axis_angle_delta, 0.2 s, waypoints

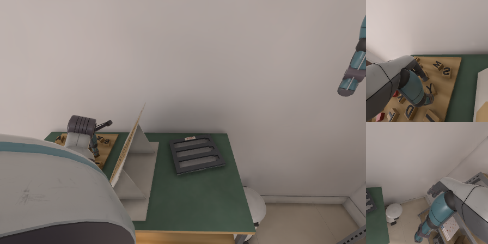R 597 76 1374, 0 0 -100, 100 0 0, 119, tips 21 -14 152, 30 130 154, 6 130 155. L 207 808 879, 0 3 -100, 10 -99 -3, 28, tips 21 -25 153, 22 -92 155, 8 -54 92. Base. Camera 154 65 1492, 53 60 -60, 75 -66 0

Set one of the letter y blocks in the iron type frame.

right position: -0.1 -0.1 0.1; rotation: 0.92 0.35 -0.17 0.2
left position: -0.3 0.3 -0.5; rotation: 0.37 0.87 -0.32 0.1; gripper: 2.8; thumb: 0.0 0.0 0.0; index: 0.0 0.1 0.0; middle: 0.0 0.0 0.0
base: 0.0 0.0 0.0
